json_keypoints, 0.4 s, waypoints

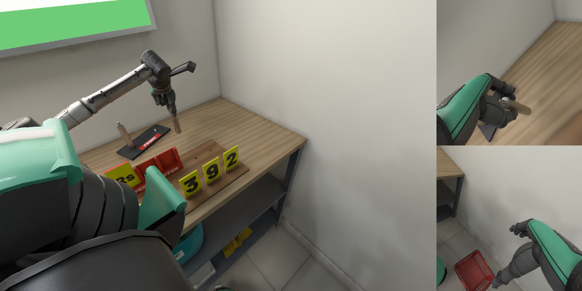R 249 -291 387, 0 0 -100, 99 17 0, 96, tips 15 -12 123, 21 106 124, 4 106 125, -13 107 122, -28 104 102. L 359 643 163, 0 -1 -100, -32 -95 1, 17, tips 15 -30 124, 24 -61 125, 5 -63 125, -10 -43 56, -22 -42 51. Base. Head 48 36. Camera 116 65 479, 46 60 -65, 74 -67 -10
{"right": {"points": [249.2, -291.0, 506.7, 191.7, -301.3, 386.9, 306.0, -281.5, 386.4], "thumb": [15.0, -12.0, 123.1], "index": [21.1, 105.7, 124.2], "middle": [4.0, 106.3, 125.3], "ring": [-12.5, 106.7, 121.6], "little": [-28.1, 104.4, 102.2]}, "left": {"points": [358.9, 643.3, 283.4, 352.8, 625.3, 163.5, 364.6, 659.9, 163.3], "thumb": [15.0, -30.2, 124.0], "index": [23.5, -60.7, 125.3], "middle": [5.4, -63.0, 124.7], "ring": [-10.0, -43.0, 55.9], "little": [-21.9, -41.8, 50.7]}, "base": [0.0, 0.0, 0.000], "head": [0.836, 0.627]}

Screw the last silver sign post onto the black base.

{"right": {"points": [249.1, -291.3, 506.6, 191.5, -301.7, 386.9, 305.8, -281.9, 386.4]}, "left": {"points": [320.3, 766.3, 276.4, 321.8, 754.4, 156.5, 318.1, 776.2, 156.3], "thumb": [16.2, -48.5, 118.0], "index": [21.9, -51.6, 122.3], "middle": [5.4, -54.2, 121.0], "ring": [-10.4, -42.5, 56.0], "little": [-21.3, -41.0, 51.3]}, "base": [0.1, 0.0, -0.001], "head": [0.834, 0.625]}
